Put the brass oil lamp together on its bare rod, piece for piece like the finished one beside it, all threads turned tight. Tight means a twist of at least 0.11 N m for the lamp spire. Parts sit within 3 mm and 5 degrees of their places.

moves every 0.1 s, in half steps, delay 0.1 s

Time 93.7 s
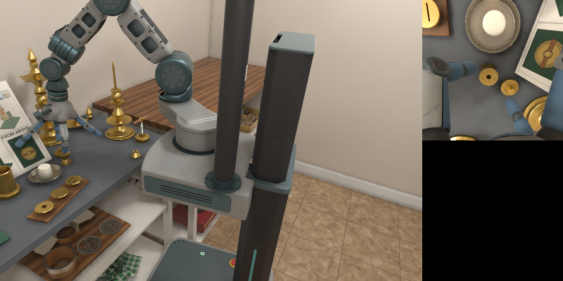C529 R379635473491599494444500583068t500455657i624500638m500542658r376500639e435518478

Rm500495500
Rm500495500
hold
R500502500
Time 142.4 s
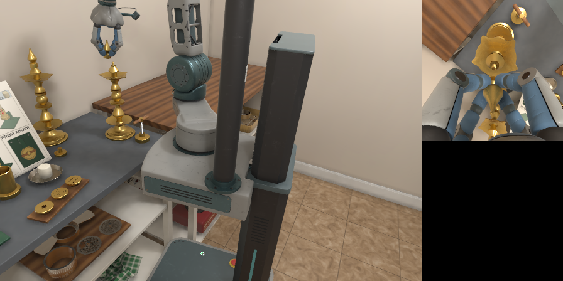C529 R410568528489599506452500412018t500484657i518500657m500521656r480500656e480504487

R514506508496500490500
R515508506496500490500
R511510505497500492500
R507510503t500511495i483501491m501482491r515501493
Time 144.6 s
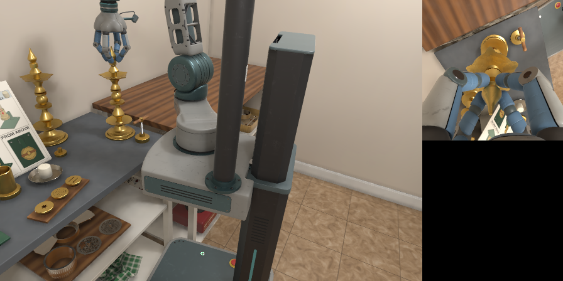C529 R413574530498600501509501400026t500479657i521500657m500524657r475500657e476505492

R498500499500404496500t500494500i505500501m500502501r497500500
R498500499501440498500r501500500
R500500500500478500500t500501500
Ri501500500
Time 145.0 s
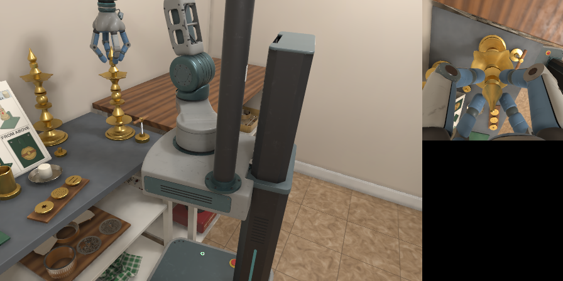C529 R413574530500600500560500420038t500471657i528500657m500528658r471500657e475505493

hold
Rt500504500i495500500m500495500r504500500
Ri495500500
R500500500500502500500t500505500i495500500m500495500r504500500
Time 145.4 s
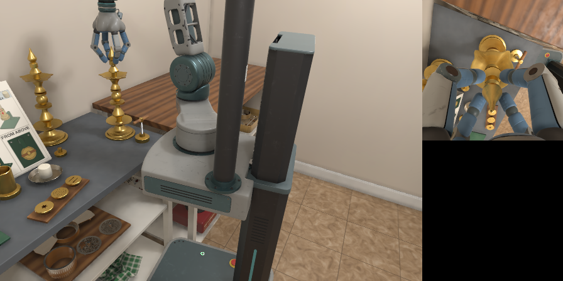C529 R413574530500600500560500420033t500474657i526500657m500526658r473500657e475505493

Rt500505500i495500500m500495500r504500500
R500500500500510500500t500505500i495500500m500495500r504500500
R500500500500548500500t500505500i495500500m500495500r504500500
R500500500500590500500t500499500i498500500m500495500r504500500
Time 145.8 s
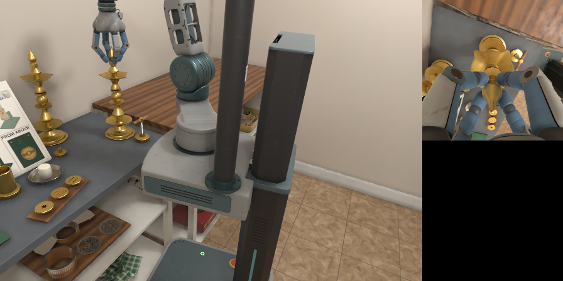C529 R413574530500600500554500416022t500479658i521500658m500520658r478500657e475505492

R500500500500610500500t500499500i500500499m500500499r502500501
R500500500500612500500t500505497i492500496m500492496r506500497
R500502500500614500500t500511495i485500493m500486492r512500493
R500502500500614500500t500514494i481500491m500480490r518500490e495500496
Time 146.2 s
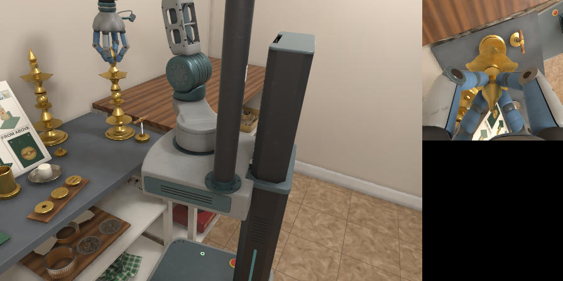C529 R413574530500600500478500402020t500480657i519500657m500519657r479500658e474505490

R500500500500614500500t500512495
R500500500500614500500
R500500500498614499500
R500500500498612499500
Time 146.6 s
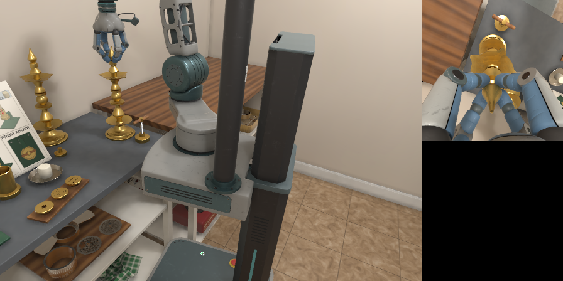C529 R413574530500600500413500451018t500481657i518500657m500518657r480500657e472504489

R500500500500612500500
R502500501500614500500
R502500501500614500500
R502500501500614500500e492498493
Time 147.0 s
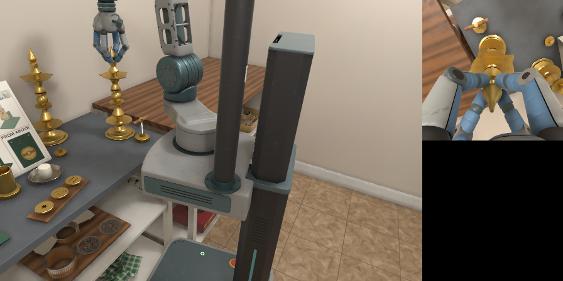C529 R413574530500600500405500532018t500481657i518500657m500518657r480500657e470504486

R502500501500612500500
R502500501500612500500
R503500499500614500500
R503500499500614500500
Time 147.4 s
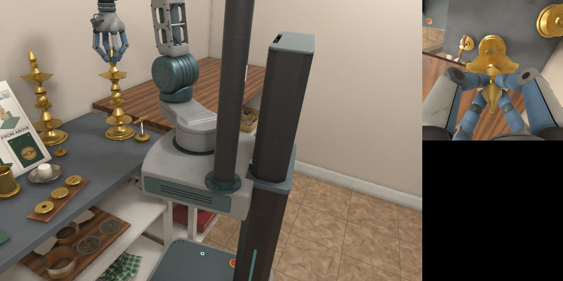C529 R413574530500600500460500592018t500481657i518500657m500518657r480500657e468504483

R503500499500614500500
R503500499501614498500i482501490m499481490r516501492
R501500498501612498500
R501500498500612500500e489500489
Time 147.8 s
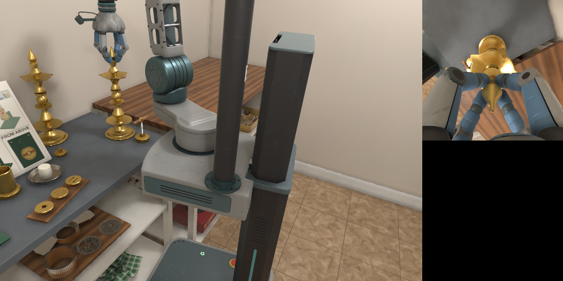C529 R413574530500600500541500591018t500481657i518500657m500518657r480500657e465504480

R501500498500612500500
R501500498500614500500
R501500498500614500500
R501500498500612500500
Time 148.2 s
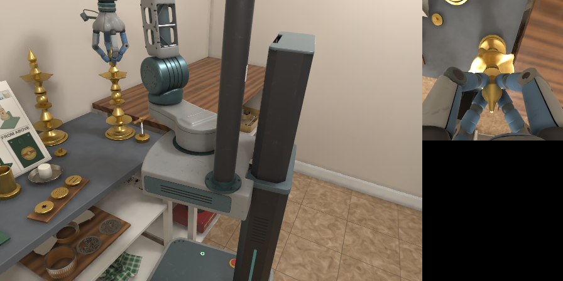C529 R413574530500600500595500530018t500481657i518500657m500518657r480500657e462504477

R501502498500612500500
R499500497500606500500
R499500497501568498500
hold
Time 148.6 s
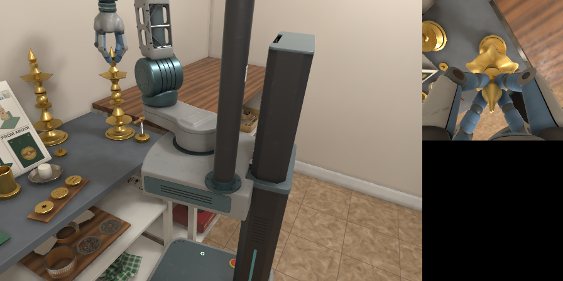C529 R413574530500600500589500455018t500481657i518500657m500518657r480500657e459504474

Ri482501490m499481490r515501492
hold
Rt500509496i486501493m499486493r512501494
Rt500503499i495500498m500495498r504500498
R499500497500490500500t500499500i501500500m500501500r499500500
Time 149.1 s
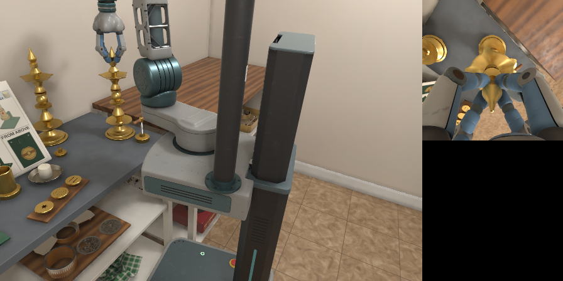C529 R413574530500600500587500451018t500481657i518500657m500518657r480500657e459504474

R499502497500452500500t500497500i503500500m500503500r497500500e513500512
R498502499498412499500t500495500i505500500m500505500r495500500
R500502500498392499500t500494500i507500500m500508500r494500501
R498500499499386502500i507500499m500506500r496500500
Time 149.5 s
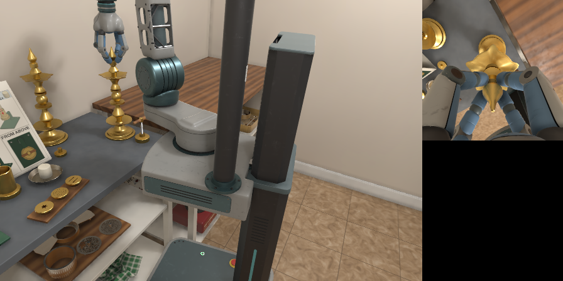C529 R413574530501600500600499492027t500476657i523500657m500523658r476500657e461504477

R500498500499386502500t500498500i503500500m500503500r498500500
R501498503500386500500r499500500
R499500502500388500500
R498500499500388500500
